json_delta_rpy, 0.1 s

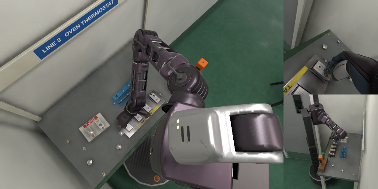R 243 -92 872, -3 -4 -100, 51 86 -5, 5, tips 13 31 105, 20 48 105, 6 48 106, -8 35 50, -18 34 45. Base. Camera 186 53 1824, 1 -32 -95, -97 -23 6

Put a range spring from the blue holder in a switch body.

{"arm": {"position": {"x": -0.4, "y": 0.4, "z": -1.3}, "grip": 0.00}}
